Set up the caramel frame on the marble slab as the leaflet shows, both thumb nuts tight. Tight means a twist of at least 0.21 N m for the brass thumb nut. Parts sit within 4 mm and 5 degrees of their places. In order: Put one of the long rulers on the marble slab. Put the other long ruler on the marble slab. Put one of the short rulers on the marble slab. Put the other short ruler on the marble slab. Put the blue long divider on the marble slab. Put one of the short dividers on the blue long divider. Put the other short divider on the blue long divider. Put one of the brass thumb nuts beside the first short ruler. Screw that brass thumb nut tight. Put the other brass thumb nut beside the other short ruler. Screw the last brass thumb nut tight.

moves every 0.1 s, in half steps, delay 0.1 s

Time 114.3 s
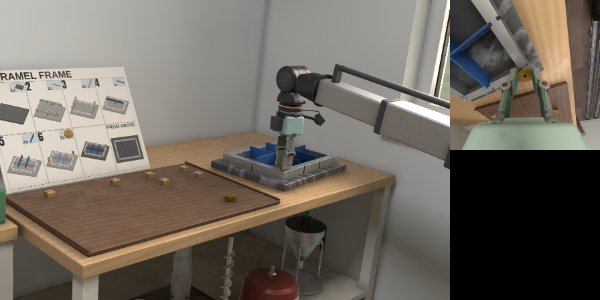C515 R546614653500600500531500405027e563560635

R500502500500642500500
R500502500500644500500
R500502500500644500500
R500502500500644500500
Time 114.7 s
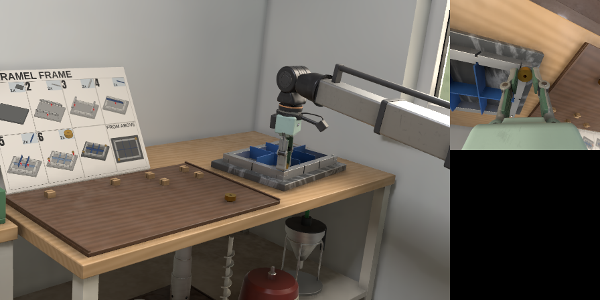C515 R546614653500600500452500412027e563560635

R500502500500642500500
R500502500500642500500
R500502500500642500500
R500502500500644500500
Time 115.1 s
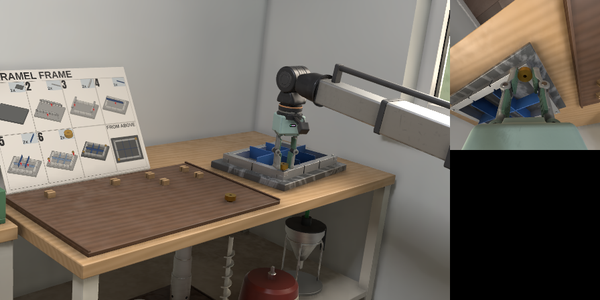C515 R546614653500600500403500475027e563560635

R500502500500644500500
R500502500500644500500
R500504500500642500500
R500504500500642500500
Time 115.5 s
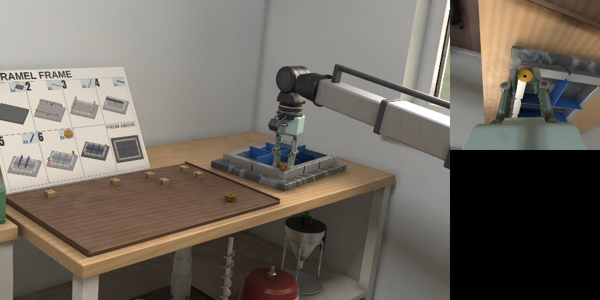C515 R546614653500600500422500562027e563560635

R500504500500644500500
R500504500500644500500
R500504500500644500500
R500504500500642500500
